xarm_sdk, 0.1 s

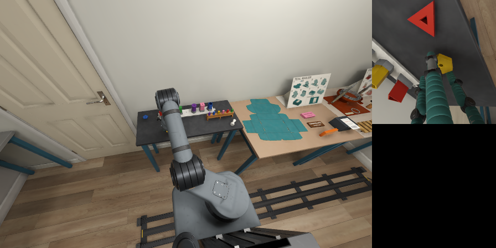R 634 205 53, 45 8 -89, -88 -16 -45, 50. Base. Head -9 52. Camera 13 157 882, 61 -10 -79, -16 -99 0
arm.set_servo_cartesian([634.4, 204.8, 52.8, -152.9, -0.1, -79.5])
arm.set_gripper_position(333)
base.move(0.0, 0.0, 0.0)
head.move(-9.4, 52.1)

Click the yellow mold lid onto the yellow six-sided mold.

arm.set_servo_cartesian([663.1, 201.1, 77.8, -153.4, 0.1, -76.0])
arm.set_gripper_position(265)
base.move(0.0, -0.1, 0.0)
